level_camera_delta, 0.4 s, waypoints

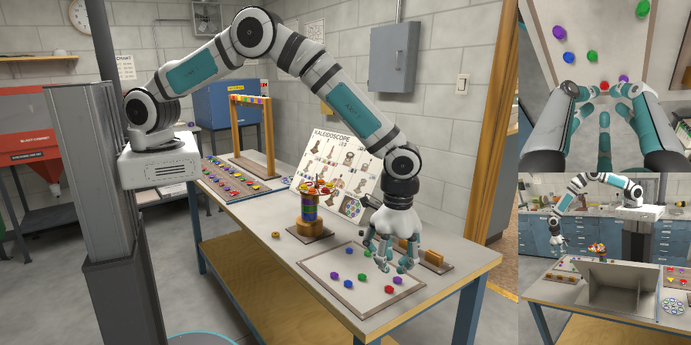R 284 452 622, -1 100 1, 87 1 -49, 36, tips 0 -26 147, 25 -8 146, 15 21 147, -15 21 146, -24 -8 147. Base. Camera 535, -2 32 95, 100 6 0

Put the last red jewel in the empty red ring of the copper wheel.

R501513499500500500500t500500500i500500500m500499500r500500500l500500500 B500500500
